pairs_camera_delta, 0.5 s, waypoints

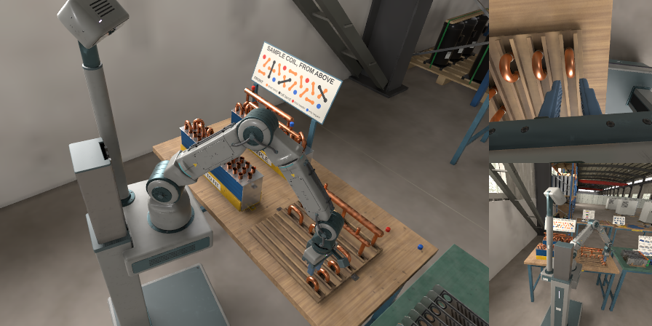R 232 352 1176, -7 76 64, -78 36 -51, 24. Base. Camera 1097, 6 -77 -64

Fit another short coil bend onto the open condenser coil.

position x=+3 y=+42 z=+25 rotation rx=-0.1 ry=+0.2 rz=-0.2 | base forward=+0 left=+0 turn_left=+0.1
